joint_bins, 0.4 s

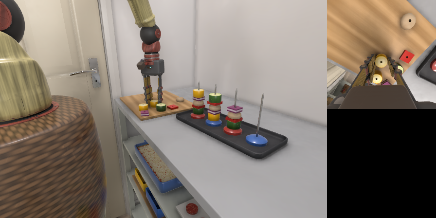R joints -7 17 34 101 0 28 -8, 532 63 37, 1 0 -100, 27 -96 1, 38. Torso joints 266. Camera -20 -510 279, 69 65 -33, 68 -74 -3

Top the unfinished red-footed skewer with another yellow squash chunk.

129 128 128 128 131 128 124 62 128
